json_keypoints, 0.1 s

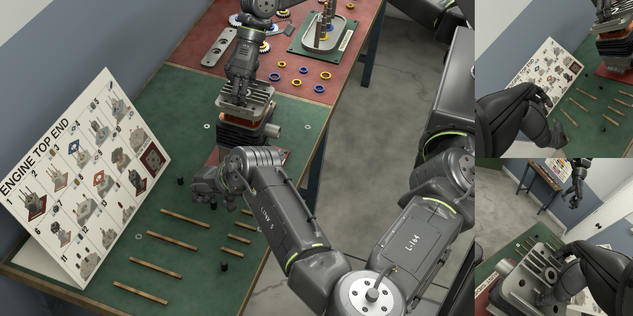R 530 -50 1056, 1 0 -100, 0 100 0, 65, tips 13 1 105, 20 78 106, 6 78 105, -9 36 47, -18 36 42. L 458 284 1072, 0 -1 -100, -96 27 0, 18, tips 14 -18 90, 14 -61 91, 5 -37 62, -8 -34 55, -18 -33 50. Base. Camera 150 930 1954, 26 -63 -73, -92 -38 1
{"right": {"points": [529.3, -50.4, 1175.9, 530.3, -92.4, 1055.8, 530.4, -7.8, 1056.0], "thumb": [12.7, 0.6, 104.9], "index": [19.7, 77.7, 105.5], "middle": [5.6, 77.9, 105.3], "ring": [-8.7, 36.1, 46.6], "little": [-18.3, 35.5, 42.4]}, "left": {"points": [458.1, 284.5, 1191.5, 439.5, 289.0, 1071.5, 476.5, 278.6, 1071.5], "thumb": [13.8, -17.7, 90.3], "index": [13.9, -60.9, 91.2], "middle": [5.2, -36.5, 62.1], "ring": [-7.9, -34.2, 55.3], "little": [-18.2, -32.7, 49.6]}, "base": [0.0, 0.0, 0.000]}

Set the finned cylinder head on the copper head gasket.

{"right": {"points": [526.2, -50.4, 1175.7, 529.0, -85.3, 1055.8, 529.0, -15.8, 1055.7], "thumb": [15.6, 49.5, 94.0], "index": [17.9, 52.5, 103.5], "middle": [4.5, 53.6, 100.2], "ring": [-8.8, 36.3, 46.3], "little": [-17.6, 34.8, 43.2]}, "left": {"points": [458.0, 284.4, 1191.6, 439.1, 289.0, 1071.6, 476.4, 278.5, 1071.6], "index": [13.9, -61.0, 91.2], "middle": [5.2, -36.5, 62.2], "ring": [-7.9, -34.3, 54.8], "little": [-18.1, -32.7, 49.7]}, "base": [0.2, 0.0, 0.000]}
